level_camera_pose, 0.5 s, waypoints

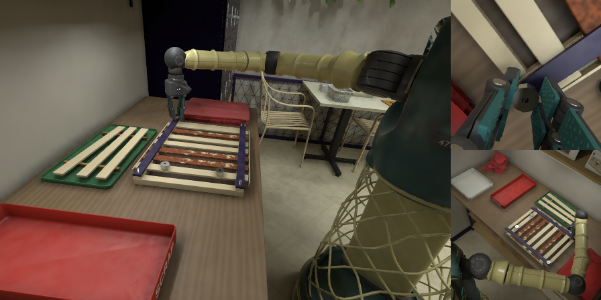R -185 392 998, -1 100 0, -85 0 -53, 25. Base. Camera 457, 4 49 87, 100 -8 0
R454598499499600500415500447025 B500500500

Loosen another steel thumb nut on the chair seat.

R454598500500600501499501400039
